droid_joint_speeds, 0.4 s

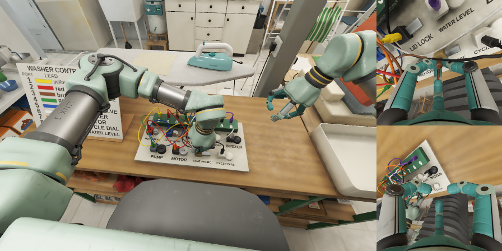R joints 69 49 -51 100 -133 127 -27, 496 -247 1011, 0 31 -95, -87 -47 -16, 35, tips 0 -25 133, 22 13 132, -22 13 132. L joints 89 11 -105 110 -129 98 -20, 407 4 882, 7 8 -99, 0 -100 -8, 6, tips 0 14 145, 7 -9 145, -5 -7 146. Torso joints 376. Base. Camera 98 8 1405, 62 7 -78, 12 -99 0

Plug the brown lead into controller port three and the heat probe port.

[0.01, 0.00, 0.00, 0.00, 0.00, 0.01, 0.00, 0.75, 0.000, 0.000, 0.000, 0.000, 0.000, 0.000, 0.000, 0.000, 0.000, -0.13, 0.27, 0.18, 0.16, -0.03, -0.18, -0.01, 0.82, 0.000, 0.000, 0.000, 0.000, 0.000, 0.000, 0.000, 0.000, 0.000, -0.005, 0.000, 0.000, 0.000]
